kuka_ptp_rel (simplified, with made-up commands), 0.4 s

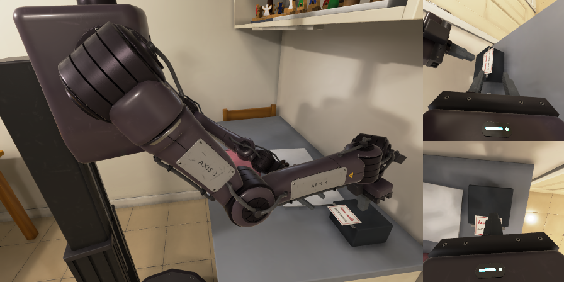R joints 32 4 -1 63 -27 -81 29, 652 -222 121, 22 0 -97, -5 -100 -1, 0. L joints 35 14 -73 67 -5 -4 -29, 568 -131 92, 53 -72 -44, -53 12 -84, 41. Torso joints 861. Base. Camera 102 -540 607, 26 85 -46, 94 -33 -6

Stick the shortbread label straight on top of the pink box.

R: PTP_REL {A1 4.88, A2 0.30, A3 -1.04, A4 -8.63, A5 1.57, A6 1.36, A7 -1.38}
R: GRIP(0.4)
L: PTP_REL {A1 0.33, A2 -2.28, A3 -0.63, A4 -3.81, A5 1.91, A6 2.40, A7 -1.89}
